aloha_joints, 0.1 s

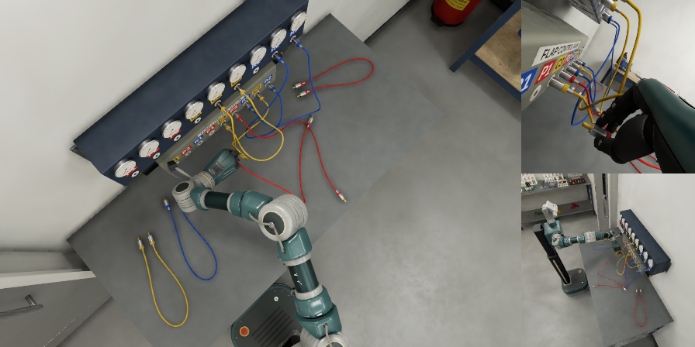R joints 111 26 -139 77 -115 103 -43, 633 -357 170, 11 -54 -83, -5 -84 54, 9, tips 15 28 125, 23 52 126, 4 52 125, -10 43 56, -22 42 50. Torso joints 681. Base. Camera 328 -201 1322, 16 -15 -97, -69 -72 0
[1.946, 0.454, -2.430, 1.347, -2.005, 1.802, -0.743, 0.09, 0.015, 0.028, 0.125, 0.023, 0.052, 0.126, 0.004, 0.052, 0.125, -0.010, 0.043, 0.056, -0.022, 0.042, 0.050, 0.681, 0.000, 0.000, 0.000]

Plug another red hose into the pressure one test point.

[1.946, 0.454, -2.430, 1.346, -2.004, 1.803, -0.743, 0.00, 0.018, 0.061, 0.113, 0.019, 0.033, 0.118, 0.005, 0.039, 0.118, -0.011, 0.042, 0.056, -0.022, 0.042, 0.050, 0.681, 0.000, 0.000, 0.000]
